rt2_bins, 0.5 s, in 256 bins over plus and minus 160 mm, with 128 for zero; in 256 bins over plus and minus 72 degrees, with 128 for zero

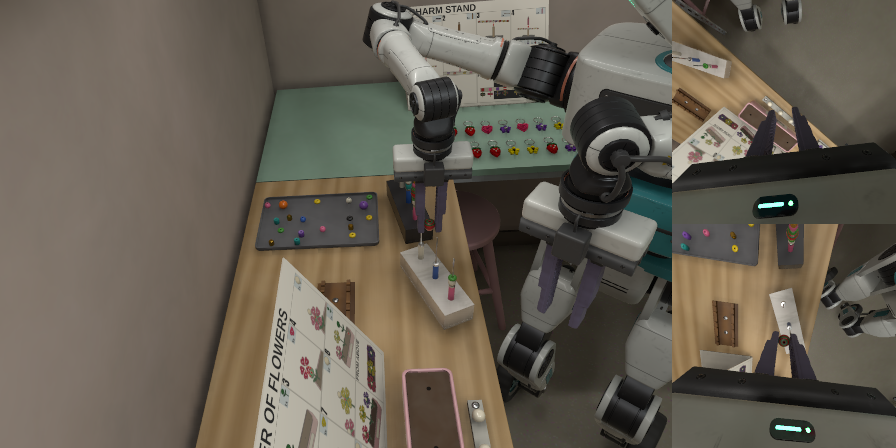R 374 -276 186, 0 -1 -100, -63 78 0, 20. L 520 20 298, 0 0 -100, 0 100 0, 30. Base. Camera 1020 138 864, -53 -54 -66, -66 75 -9

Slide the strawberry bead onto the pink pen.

0 141 173 130 128 128 128 255 128 128 128 128 128 128 195 128 128 128
